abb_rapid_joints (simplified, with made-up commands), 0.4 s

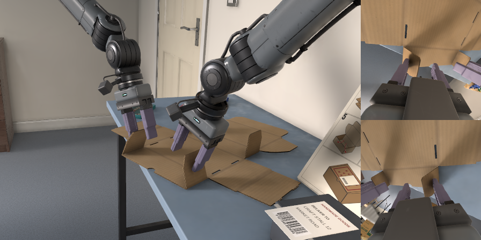R joints 4 38 -77 92 -19 -32 94, 140 -86 58, -1 37 -93, 3 -93 -37, 60. L joints 2 36 -76 92 -16 -34 95, 135 70 58, 1 -37 -93, 4 -93 37, 60. Torso joints 700. Base. Camera -364 -551 382, 67 66 -33, 71 -70 5
T_ROB_R: MoveAbsJ [4.4,38.1,-76.9,92.2,-19.0,-32.0,93.7], v10, fine, tool0;
T_ROB_R: g_MoveTo 60.3;
T_ROB_L: MoveAbsJ [2.3,36.2,-76.0,92.1,-16.4,-33.8,94.6], v10, fine, tool0;
T_ROB_L: g_MoveTo 60.3;
Set_torso [700.2];
Set_base [0.0,0.0,0.0];

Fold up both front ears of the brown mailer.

T_ROB_R: MoveAbsJ [4.6,31.5,-77.9,82.8,-16.9,-29.5,91.2], v100, fine, tool0;
T_ROB_R: g_MoveTo 26.4;
T_ROB_L: MoveAbsJ [3.5,29.8,-78.0,82.5,-14.2,-30.8,93.2], v100, fine, tool0;
T_ROB_L: g_MoveTo 26.4;
Set_base [-0.1,0.0,0.0];
